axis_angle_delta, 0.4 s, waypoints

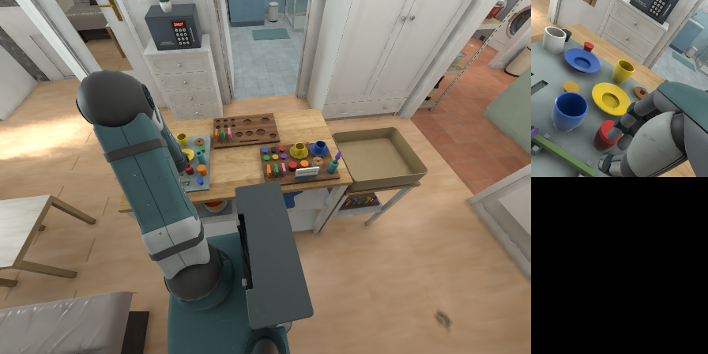R 202 -483 924, 22 -3 -98, -4 -100 2, 17, tips 15 30 124, 21 63 125, 4 62 125. Base. Head -100 56. Camera -73 102 1641, -10 -56 -82, -98 18 0

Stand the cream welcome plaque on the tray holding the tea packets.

position: 0.0 0.0 0.0; gripper: 1.7; thumb: 0.0 0.0 0.0; index: 0.0 0.0 0.0; middle: 0.0 0.0 0.0
base: 11.3 0.0 0.1
